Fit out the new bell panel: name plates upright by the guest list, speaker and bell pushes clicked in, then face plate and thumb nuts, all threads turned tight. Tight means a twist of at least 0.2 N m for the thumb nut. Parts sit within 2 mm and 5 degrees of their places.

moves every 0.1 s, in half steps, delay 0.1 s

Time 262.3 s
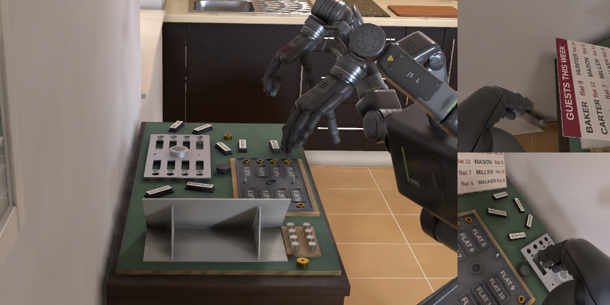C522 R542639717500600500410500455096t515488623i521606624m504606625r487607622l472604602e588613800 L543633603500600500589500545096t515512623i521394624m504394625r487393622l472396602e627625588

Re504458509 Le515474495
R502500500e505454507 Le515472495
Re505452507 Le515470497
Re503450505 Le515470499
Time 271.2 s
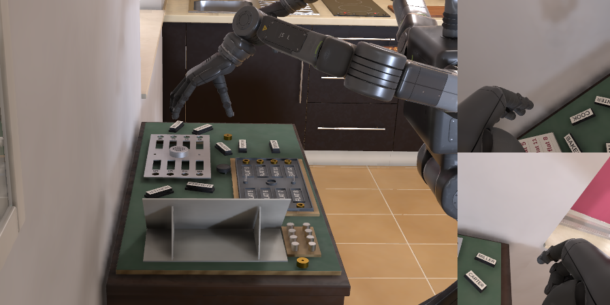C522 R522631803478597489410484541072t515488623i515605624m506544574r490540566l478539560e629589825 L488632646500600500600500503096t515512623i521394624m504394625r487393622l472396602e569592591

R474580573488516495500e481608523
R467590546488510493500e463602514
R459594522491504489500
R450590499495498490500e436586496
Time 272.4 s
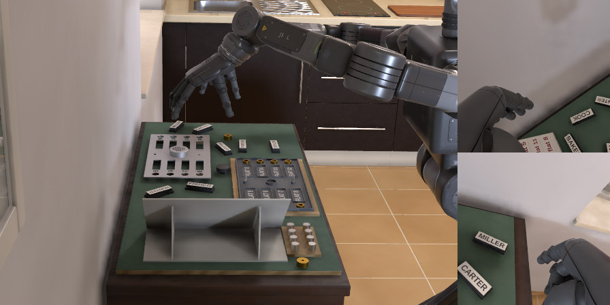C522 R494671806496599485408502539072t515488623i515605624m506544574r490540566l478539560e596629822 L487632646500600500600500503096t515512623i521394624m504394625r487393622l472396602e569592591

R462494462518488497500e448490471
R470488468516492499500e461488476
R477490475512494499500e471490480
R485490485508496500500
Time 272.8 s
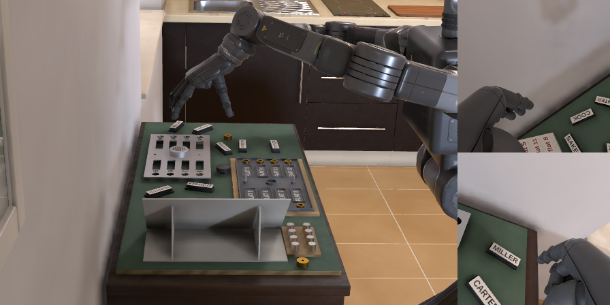C522 R486671799500600496405501531072t515488623i515605624m506544574r490540566l478539560e585627817 L487632646500600500600500503096t515512623i521394624m504394625r487393622l472396602e569592591

R492494492
hold
hold
hold
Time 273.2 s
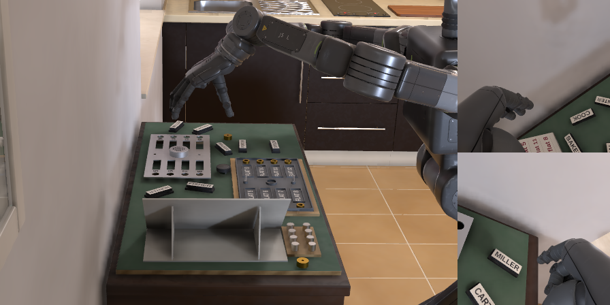C522 R483670797500600500405500530072t515488623i515605624m506544574r490540566l478539560e582626815 L487632646500600500600500503096t515512623i521394624m504394625r487393622l472396602e569592591

hold
hold
R504494496
hold
R504494496
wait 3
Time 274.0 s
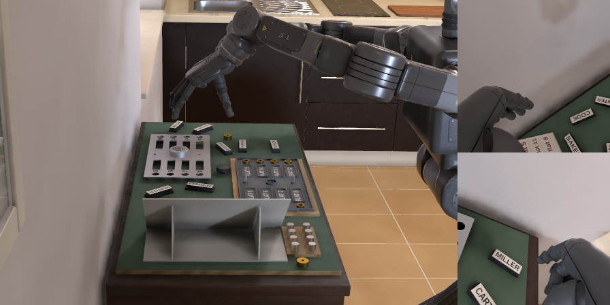C522 R483670797500600500405500530072t515488623i515605624m506544574r490540566l478539560e582626815 L487632646500600500600500503096t515512623i521394624m504394625r487393622l472396602e569592591

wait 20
R507498486500506500500t500502501i500494502
R514502469500514500500t500505502
R526506437500528500500
R535510412502540500500t500504501i500495501
R544512392502550500500t500515503i500483502m500500498r500500498l501500498
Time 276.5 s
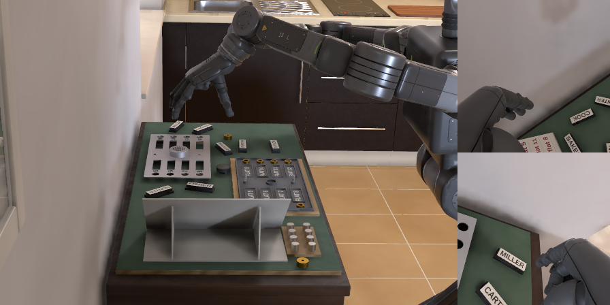C522 R486671791500600499408500539065t515492624i515600626m506544574r490540566l478539560e581627814 L487632646500600500600500503096t515512623i521394624m504394625r487393622l472396602e569592591

R547516384500556500500t500505501i500497501m499500500r500500499l501500500e443512447
R547518382500558500500t500499499i500505499m500500501r499500500
R547522384500558498500m500500501r500500501l500500501
R544540396500556498500
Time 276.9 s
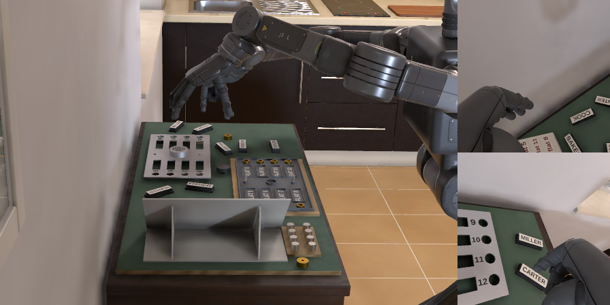C522 R493674770499600500427500569055t515499626i515595627m506544574r490540565l479539559e572629806 L487632646500600500600500503096t515512623i521394624m504394625r487393622l472396602e569592591

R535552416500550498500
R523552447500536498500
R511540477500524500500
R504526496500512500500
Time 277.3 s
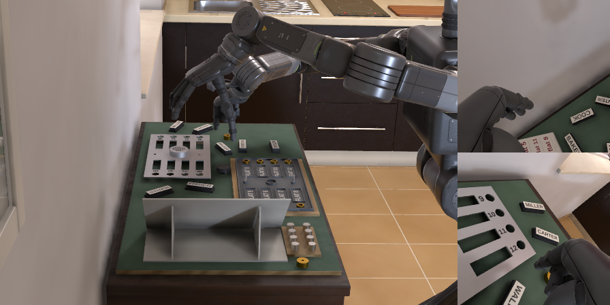C522 R500683753500600500454500589061t515494624i515596627m506544574r490540566l479539559e562637791 L487632645500600500600500503096t515512623i521394624m504394625r487393622l472396602e569592591

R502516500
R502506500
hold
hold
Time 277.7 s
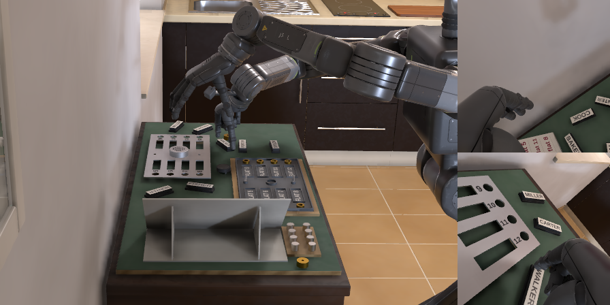C522 R500688752500600500459500591061t515494624i515596627m506544574r490540566l479539559e562640789 L487632645500600500600500503096t515512623i521394624m504394625r487393622l472396602e569592591

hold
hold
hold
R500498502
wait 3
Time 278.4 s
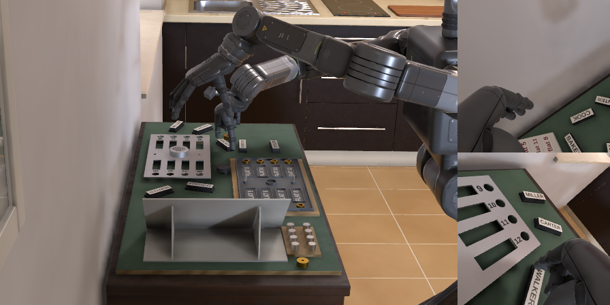C522 R500688752500600500458500591061t515494624i515596627m506544574r490540566l479539559e562640789 L487632645500600500600500503096t515512623i521394624m504394625r487393622l472396602e569592591

R503484512500498500500e501486510
R503474524500496500500
R502484536500494500500
R504508538500492500500
R502516528
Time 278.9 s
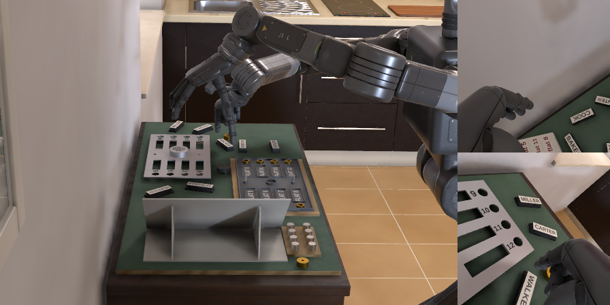C522 R500685756500600500456500590061t515494624i515596627m506544574r490540566l479539559e563637793 L487632645500600500600500503096t515512623i521394624m504394625r487393622l472396602e569592591

R503514512
R502506500500498500500
hold
hold
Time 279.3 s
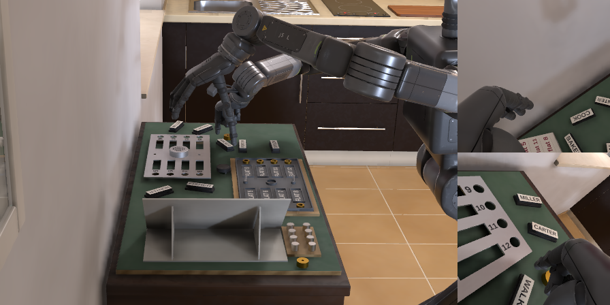C522 R500688760500600500454500589061t515494624i515596627m506544574r490540566l479539559e565638796 L487632646500600500600500503096t515512623i521394624m504394625r487393622l472396602e569592591

hold
R502512500t500504500
R502524500t500506500i500501499
R502526498t500506500i500501499
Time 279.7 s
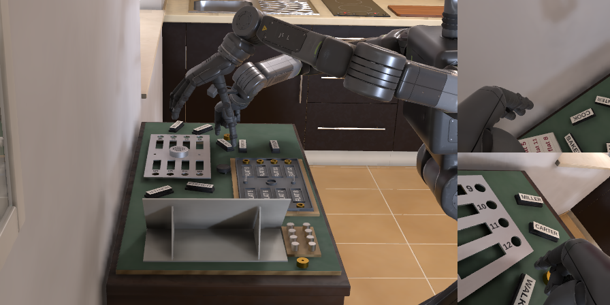C522 R500689760500600500454500589059t515496624i515596627m506544574r490540566l479539559e566638796 L487632645500600500600500503096t515512623i521394624m504394625r487393622l472396602e569592591

R502514498t500506500i500502499
R502506498t500506500
R502500500t500506500i500504498
R502498500t500506500i500509498
